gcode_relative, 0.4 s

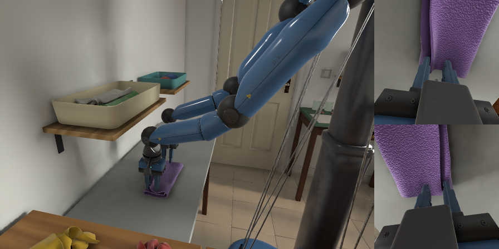R 568 -111 37, 3 6 -100, 100 0 3, 26. L 561 104 37, 3 -5 -100, -100 -1 -3, 26. Base. Camera 277 789 577, 20 -92 -35, -98 -22 2

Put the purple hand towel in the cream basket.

T1 G91 G1 X14.8 Y-0.3 Z0.4 A-0.1 B-2.3 C0.0 S25.9
T2 G91 G1 X16.6 Y0.2 Z-0.4 A-0.3 B-2.3 C0.0 S26.4
